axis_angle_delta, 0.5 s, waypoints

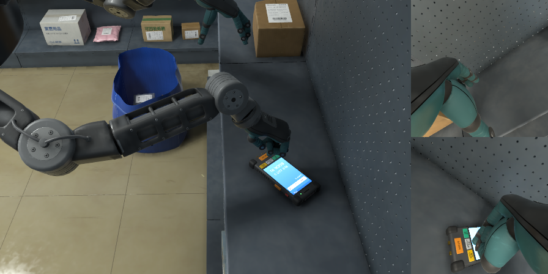R 737 -262 55, -1 0 -100, 100 0 -1, 0, tips 21 44 80, 18 48 125, 6 43 75, -10 40 66. L 635 14 199, 0 0 -100, -100 0 0, 96, tips 15 12 123, 21 -106 124, 4 -106 125, -13 -107 122. Camera 610 -909 748, -3 71 -70, 100 0 -3

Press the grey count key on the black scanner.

right position: 0.3 0.0 -2.6; rotation: -0.06 -0.94 0.33 0.1; thumb: 0.1 0.1 0.0; index: -0.1 0.0 0.0; middle: 0.0 0.0 0.0; ring: 0.0 0.0 0.0
left position: 0.0 0.0 0.0
